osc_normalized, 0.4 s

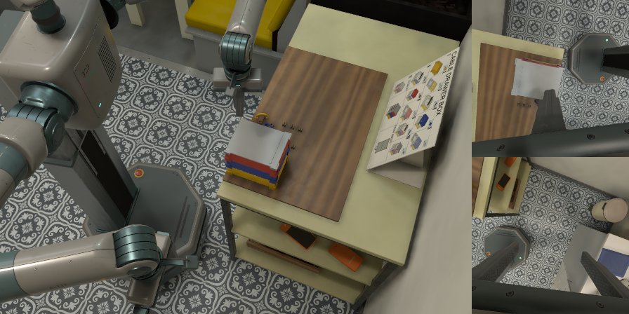R 442 -510 461, 0 0 -100, 0 -100 0, 128. L 494 43 360, 0 0 -100, -99 -15 0, 0. Base. Camera 683 -700 1439, -14 47 -87, 98 20 -4

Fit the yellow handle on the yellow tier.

[0.000, 0.000, 0.000, 0.000, 0.000, 0.000, -1.00, 0.023, 0.106, -0.125, 0.042, 0.053, 0.176, 0.99, 0.000, 0.000, 0.000]
